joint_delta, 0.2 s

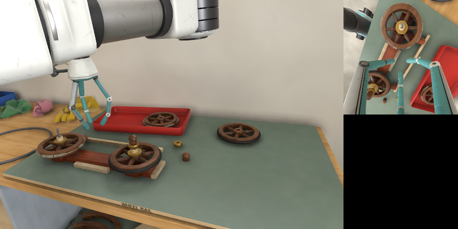R joints 94 28 -93 101 -88 88 -105, 458 -11 127, 0 0 -100, 100 -5 0, 40, tips 0 -27 199, 23 13 199, -23 13 199. Torso joints 377. Base. Camera -73 -492 415, 86 34 -38, 35 -94 -6

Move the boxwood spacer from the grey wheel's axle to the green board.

R504422509492509504570499t500500500i500500500m500500500 B500500500
